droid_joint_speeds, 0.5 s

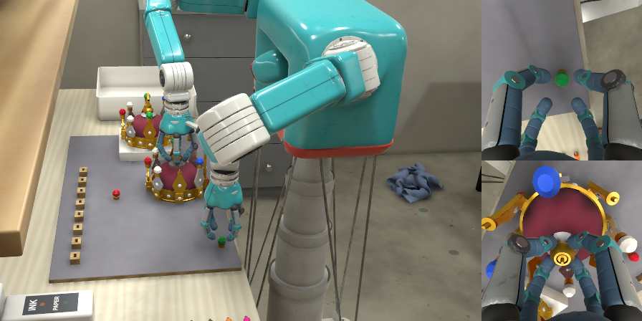R joints 92 30 -103 111 -96 60 -71, 336 -63 103, -2 1 -100, 99 -16 -2, 24, tips 0 -17 122, 18 0 123, 0 20 122, -19 0 123. L joints 75 53 -108 133 -123 64 -46, 265 207 53, 0 1 -100, -87 -50 0, 39, tips 0 26 123, 26 0 123, 0 -26 123, -26 0 123. Torso joints 472. Base. Camera 485 1355 819, -19 -87 -45, -98 19 5

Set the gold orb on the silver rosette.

[-0.01, -0.01, 0.00, 0.00, -0.01, 0.00, 0.00, 0.94, 0.000, -0.001, 0.002, 0.002, 0.000, 0.000, -0.004, -0.001, 0.001, 0.000, 0.000, 0.000, 0.00, 0.00, 0.00, 0.00, 0.00, 0.00, 0.00, 0.69, 0.000, 0.000, 0.000, 0.000, 0.000, 0.000, 0.000, 0.000, 0.000, 0.000, 0.000, 0.000, 0.000, 0.000, 0.000, 0.000]
